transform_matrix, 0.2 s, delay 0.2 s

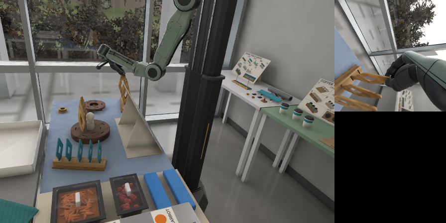R 211 -466 994, -64 10 -76, -22 -98 6, 0, tips 19 46 148, 30 64 150, 8 64 150, -13 50 68. Base. Camera 815 974 1486, -52 -73 -44, -84 53 11
matrix: 0.734 -0.215 -0.644 0.211 -0.199 -0.975 0.099 -0.466 -0.649 0.055 -0.759 0.994; gripper: 0.000; thumb: 0.019 0.046 0.148; index: 0.030 0.064 0.150; middle: 0.008 0.064 0.150; ring: -0.013 0.050 0.068
base: 0.000 0.000 0.000

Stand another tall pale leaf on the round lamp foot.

matrix: 0.730 0.232 -0.643 0.288 0.223 -0.970 -0.096 -0.486 -0.646 -0.074 -0.760 1.008; thumb: 0.021 0.064 0.142; index: 0.029 0.055 0.147; middle: 0.007 0.055 0.146; ring: -0.013 0.052 0.067
